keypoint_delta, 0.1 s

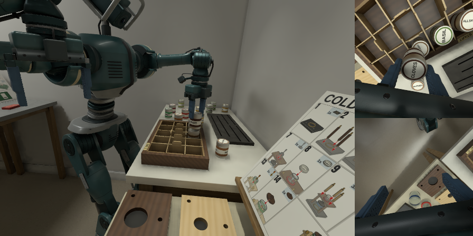R -259 84 362, -1 100 0, 65 0 76, 110. L 88 196 646, 0 100 0, 75 0 66, 48. Base. Camera 347, 2 32 95, 100 -5 0

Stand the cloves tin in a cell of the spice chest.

R500500500500501500500500500 L496508465495500492508500504
